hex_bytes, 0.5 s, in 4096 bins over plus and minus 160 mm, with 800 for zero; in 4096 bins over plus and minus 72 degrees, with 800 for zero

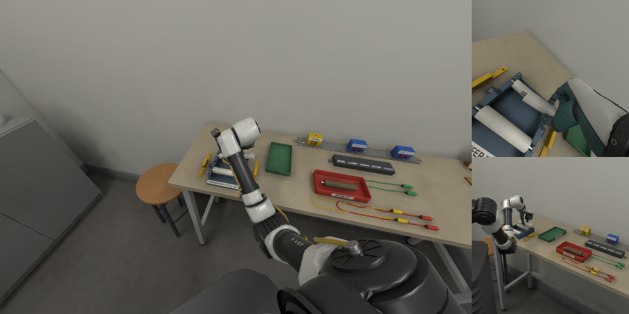R 32 506 536, 0 100 0, 7 0 100, 11, tips 16 28 124, 15 64 126, 7 45 62, -10 42 56, -22 42 51. Base. Head -30 42. Camera 1440, 1 70 72, 100 -2 0

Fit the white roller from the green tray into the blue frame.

A2172E86C8058038AEFFF800800800800800800800800800800800800800800800800800800800800
